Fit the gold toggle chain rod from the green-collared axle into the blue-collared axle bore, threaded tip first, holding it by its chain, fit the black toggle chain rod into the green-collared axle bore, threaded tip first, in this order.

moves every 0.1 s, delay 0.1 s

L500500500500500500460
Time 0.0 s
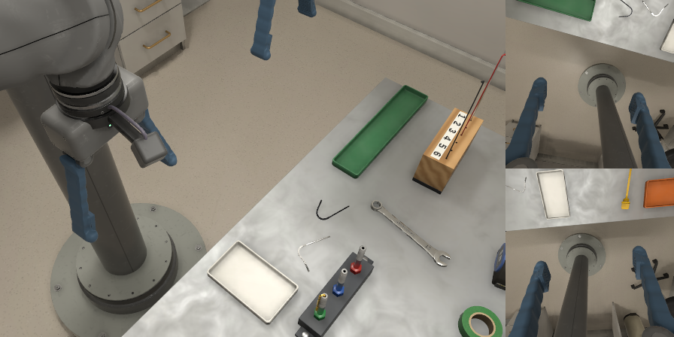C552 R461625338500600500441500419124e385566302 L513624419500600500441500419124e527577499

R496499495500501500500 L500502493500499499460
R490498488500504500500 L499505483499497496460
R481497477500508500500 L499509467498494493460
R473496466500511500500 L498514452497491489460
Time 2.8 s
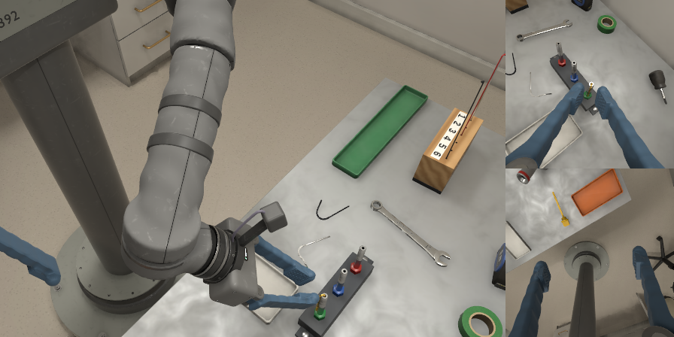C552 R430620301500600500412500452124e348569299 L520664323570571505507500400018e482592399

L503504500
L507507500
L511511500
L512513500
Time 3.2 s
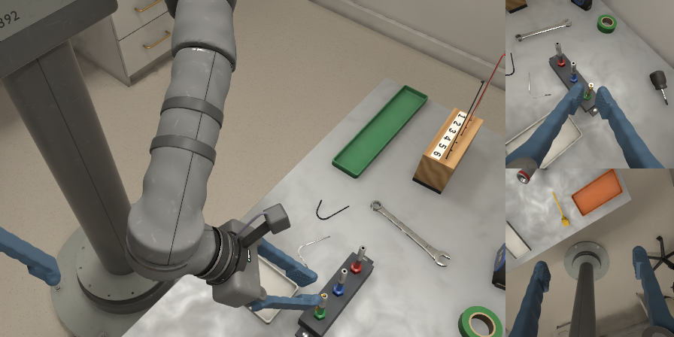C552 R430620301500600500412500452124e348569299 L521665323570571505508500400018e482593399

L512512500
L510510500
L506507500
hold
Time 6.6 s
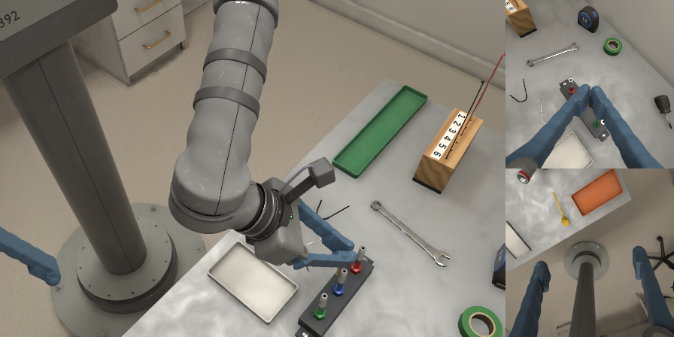C552 R430620301500600500412500452124e348569299 L534655333570571505507500400000e496583408

L503501500
L502501500
hold
hold
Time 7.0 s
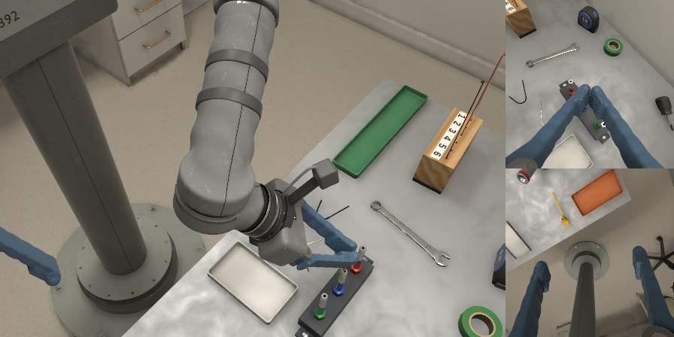C552 R430620301500600500412500452124e348569299 L535656333570571505507500400000e496583408

hold
hold
hold
hold
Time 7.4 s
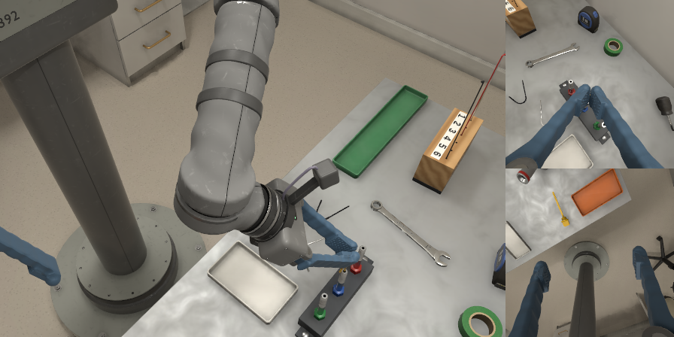C552 R430620301500600500412500452124e348569299 L535656333570571505507500400000e496583408

hold
hold
hold
L500502500
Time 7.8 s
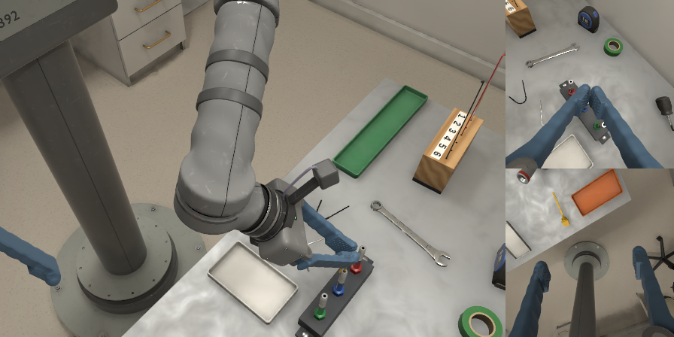C552 R430620301500600500412500452124e348569299 L535656333570571505507500400000e496583408

L500504500
L500506500
L500506500
hold
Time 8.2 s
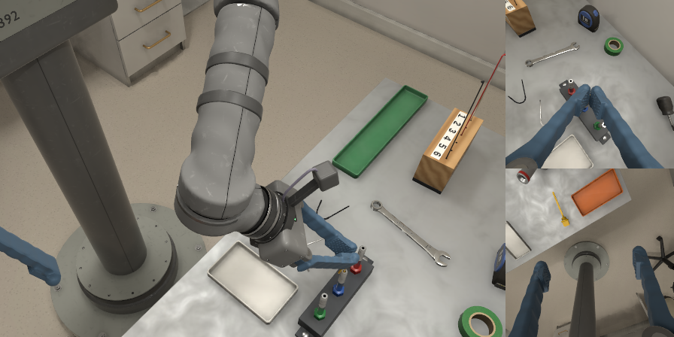C552 R430620301500600500412500452124e348569299 L535657333570571505508500400000e496583408

hold
hold
hold
L500506500
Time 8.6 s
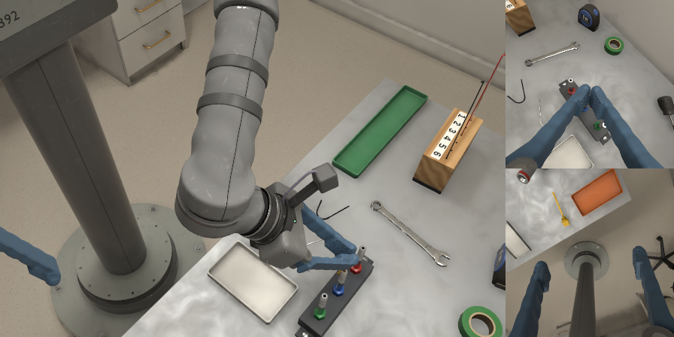C552 R430620301500600500412500452124e348569299 L535658333570571505508500400000e496584408

L500511500
L500517500
L499519500
L499520500
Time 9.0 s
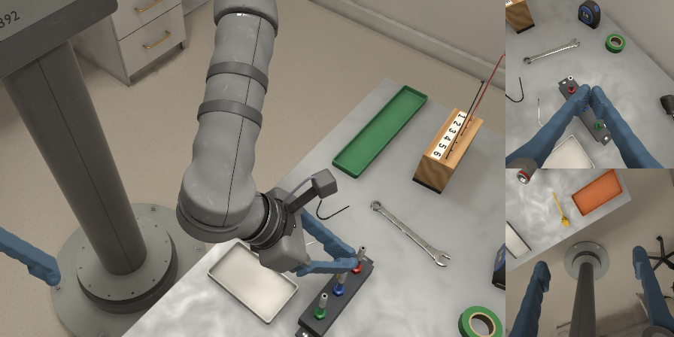C552 R430620301500600500412500452124e348569299 L535661333570571506508500400000e495586408

L499519500
L499516500
L498511500500500500516
L498507500
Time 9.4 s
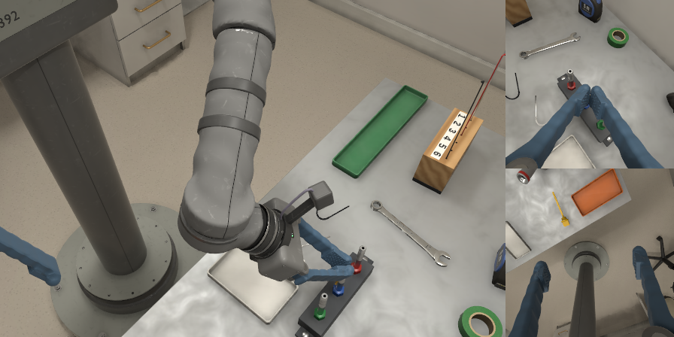C552 R430620301500600500412500452124e348569299 L534667333570571506508500400000e494590407

hold
hold
hold
hold
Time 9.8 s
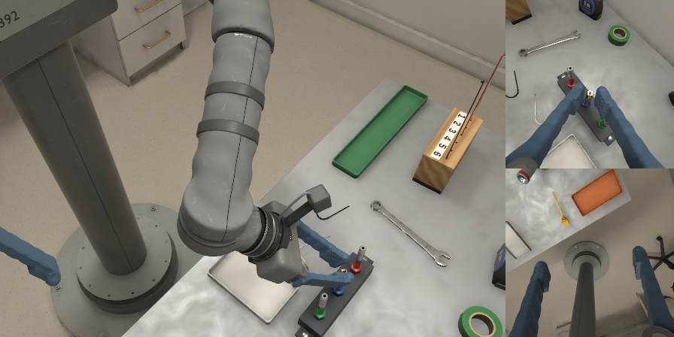C552 R430620301500600500412500452124e348569299 L534669333570571506508500400016e494591407

hold
hold
L492492499
L485485500
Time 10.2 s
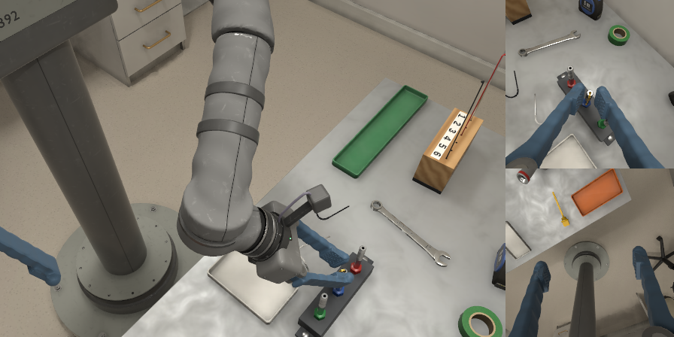C552 R430620301500600500412500452124e348569299 L534669333570571506508500400016e494591407

L481482503498496501500
L483485509497492503500
L489491514495486506500
L494497518494482508500
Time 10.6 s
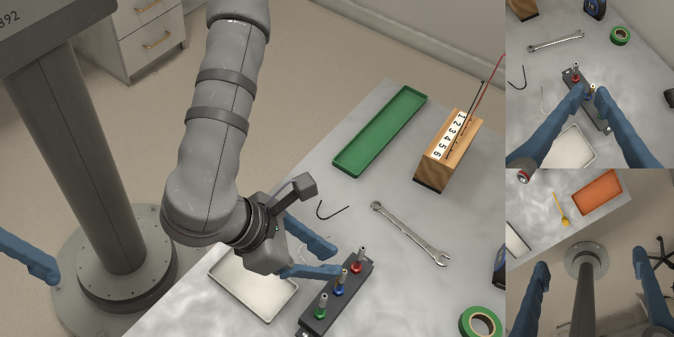C552 R430620301500600500412500452124e348569299 L529663335569572507512498401016e494586407

L499502521493479509500
L502505522492479510500
L502506523492478510500
L502506524492478510500
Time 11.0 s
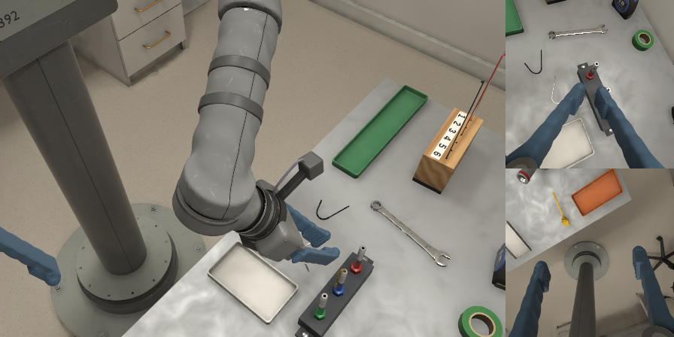C552 R430620301500600500412500452124e348569299 L528664341559580515534493406016e497585409

L502506524492478510500e519507518
L502507524492478510500
L503507524492478510500
L502507523492479510500
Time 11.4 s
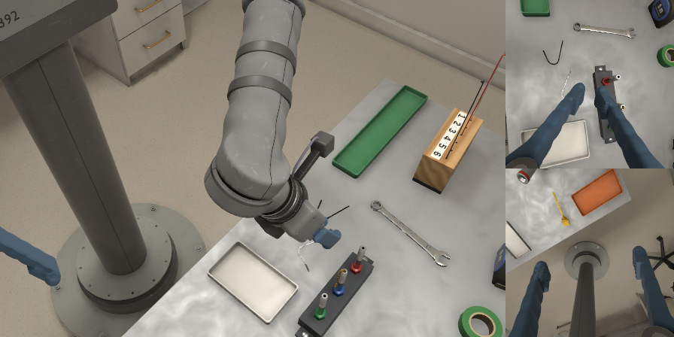C552 R430620301500600500412500452124e348569299 L529666349545587520557489419016e504587415

L502506522492479510500
L502506523493478510500
L502506523493478510500
L502506523492478510500
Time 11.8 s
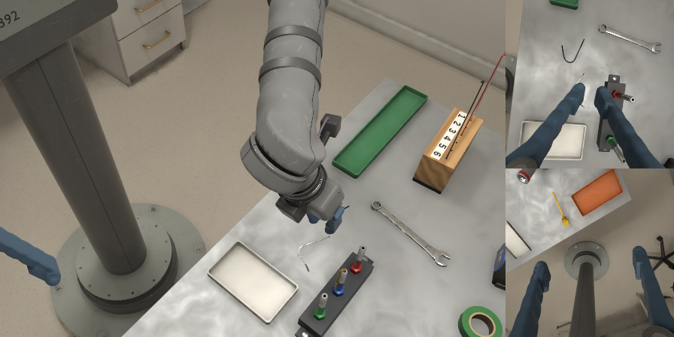C552 R430620301500600500412500452124e348569299 L529668356530593522576490436016e511589423

L502506522492478510500
L502506522492478510500
L502506522492478510500
L503506522492479510500
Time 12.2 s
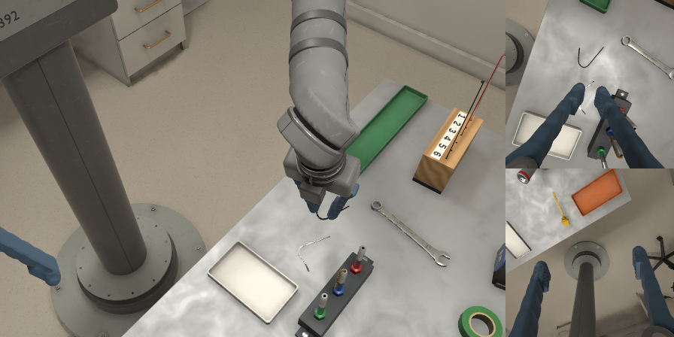C552 R430620301500600500412500452124e348569299 L530670363514597518590495458016e517592433

L502506521492479510500
L502506520492479510500e514520536
L501507518492478510500
L502507517492478510500
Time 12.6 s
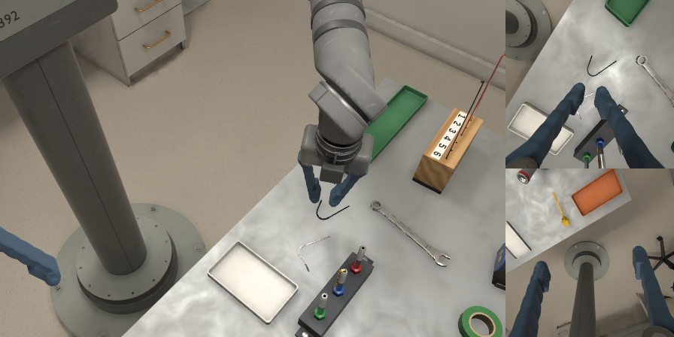C552 R430620301500600500412500452124e348569299 L531672370500599511598502480016e523597444

L502508515493479509500
L502510514493481508500
L502520514495486506500
L502530514
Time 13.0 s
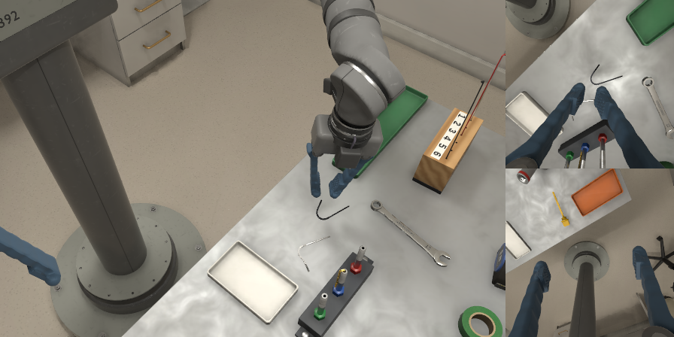C552 R430620301500600500412500452124e348569299 L531675375488599501599511503016e526604455

L502534511
L501532506
L501522503
hold
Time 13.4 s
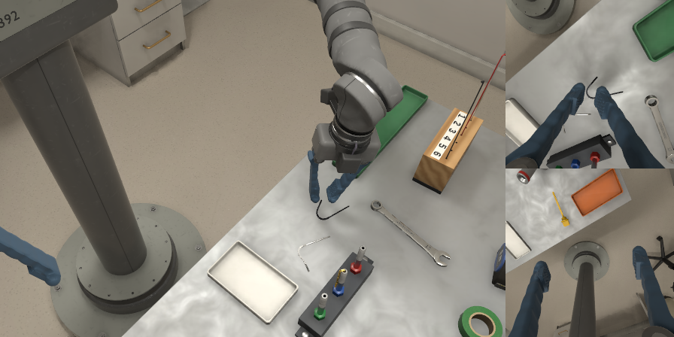C552 R430620301500600500412500452124e348569299 L532685378486599499599514507016e526611461

hold
hold
hold
L500504499
L500509499
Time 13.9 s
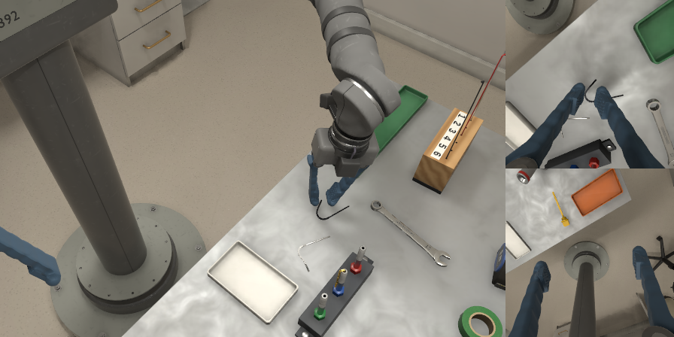C552 R430620301500600500412500452124e348569299 L532687378486599499599514507016e525612461

L499514499
L499516499
L500515499
L499513499
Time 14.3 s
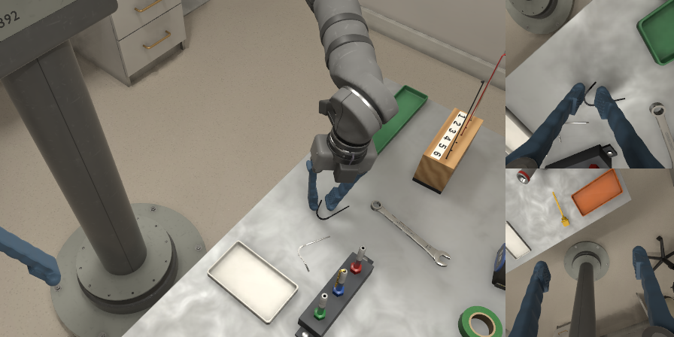C552 R430620301500600500412500452124e348569299 L532691378486599499599514507016e525614460

L498508495
L495504490
L491504482500502500500
L486504477500506501500
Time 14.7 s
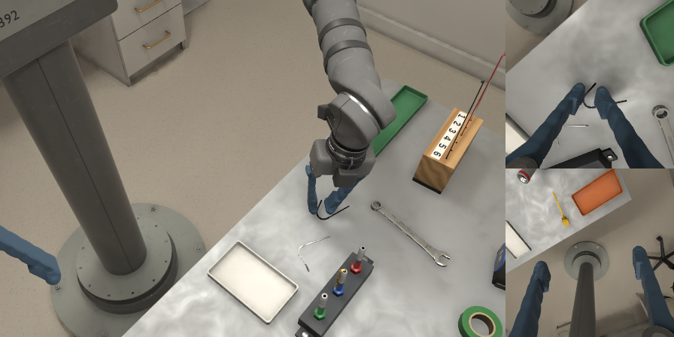C552 R430620301500600500412500452124e348569299 L532693377487599499599513508016e524615459

L482504476499513501500
L481504481499519501500
L479504485499523501500
L478504490500525501500
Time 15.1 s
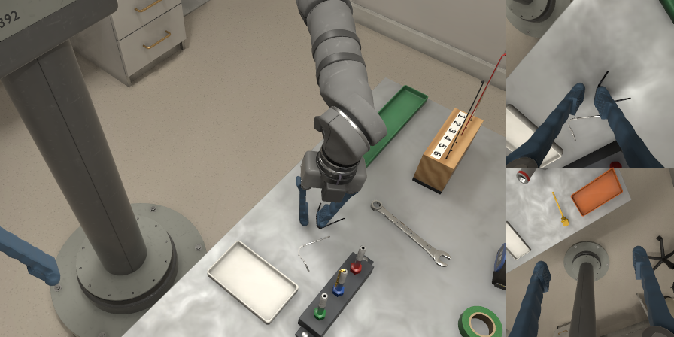C552 R430620301500600500412500452124e348569299 L527693370487599501599513494016e522615452

L476504495500526501500
L476504499500526501500
L475504503500526501500e498502497
L475504507501525501500
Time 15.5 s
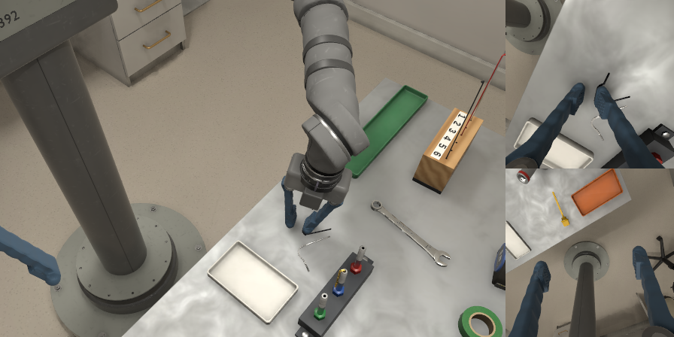C552 R430620301500600500412500452124e348569299 L520693369488599504594513467016e521613448

L474504512501525501500
L473504517501524501500
L472504522501520502500
L472504525501514501500
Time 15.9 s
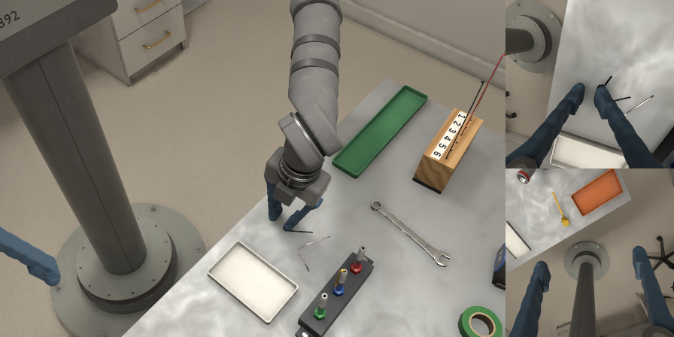C552 R430620301500600500412500452124e348569299 L512693372490599507581513443016e522612449

R500500500 L473504526501508501500
L474504525
L478503521
L483503516
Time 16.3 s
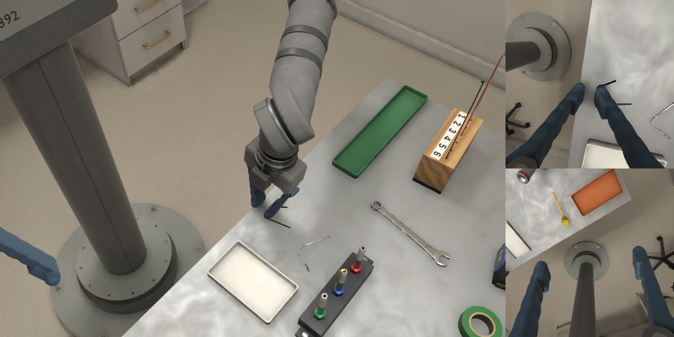C552 R430620301500600500412500452124e348569299 L504693379491599508575512435017e524612454

L489502511
L494501506501500501500
L499502502497500496500
L502503499492500490500
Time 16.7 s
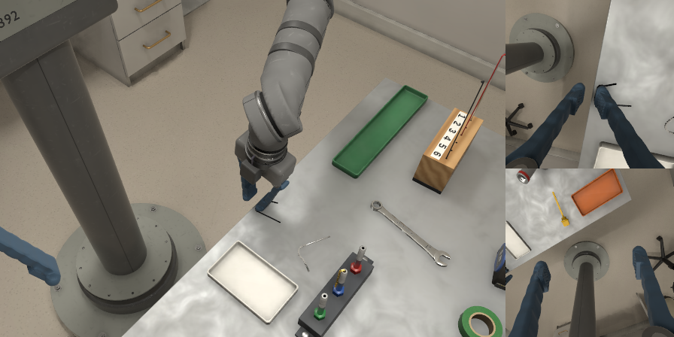C552 R430620301500600500412500452124e348569299 L501693382491599508575512435016e524613457

L503503499487500485500
L503504499485500483500
L503504499485499482500
L503503499485499482500
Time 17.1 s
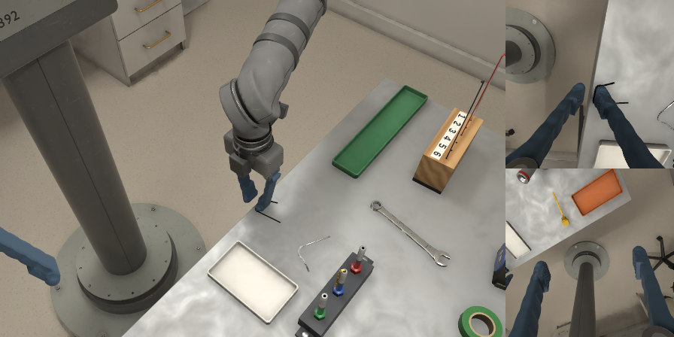C552 R430620301500600500412500452124e348569299 L501693382506600495575492434016e525613462

L503503498485499482500
L502503498485500483500e502496506
L501503497486500485500e505476493
L497504495488501487500e505449471
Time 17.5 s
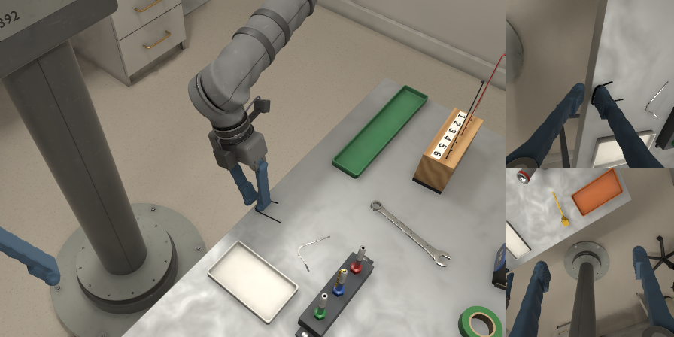C552 R430620301500600500412500452124e348569299 L502694381526594478571466439016e526614466

L497504496490501489500e499421447
L501504500493500492500e494425447
L505503504e493448465
L506503505e496475485
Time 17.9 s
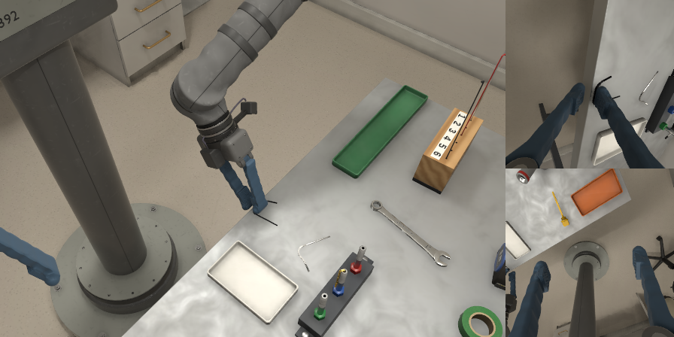C552 R430620301500600500412500452124e348569299 L501695380537587467565450443016e526595453

L505503504501499500484
hold
hold
hold
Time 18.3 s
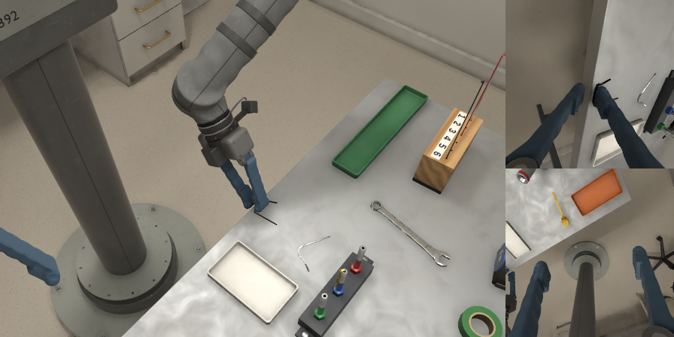C552 R430620301500600500412500452124e348569299 L502695380538586466565449443016e525589449

hold
hold
hold
L500503504
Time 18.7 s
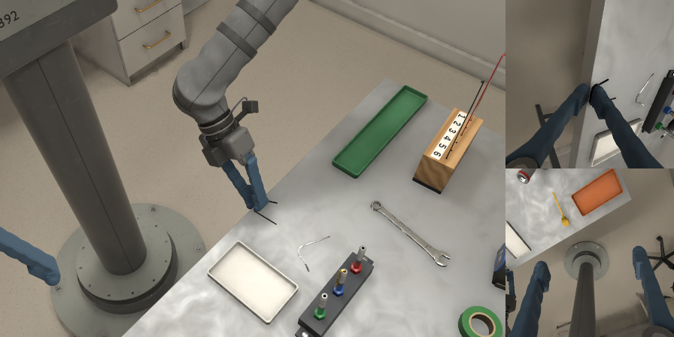C552 R430620301500600500412500452124e348569299 L502694380539586466565448444006e525588449

L499501504
L499499504
L500497503
L501493501
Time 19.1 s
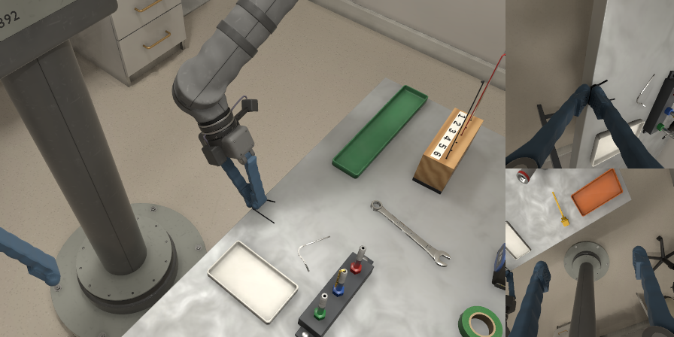C552 R430620301500600500412500452124e348569299 L502694381538586467565450443001e525588449

L502489499
L502489499
L501493499
hold
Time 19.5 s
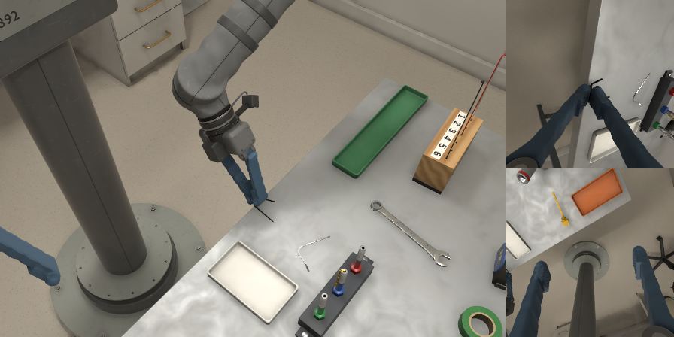C552 R430620301500600500412500452124e348569299 L502691381538587467565450443001e525586450

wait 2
L501499499
L503497497
L507494494
L511490491
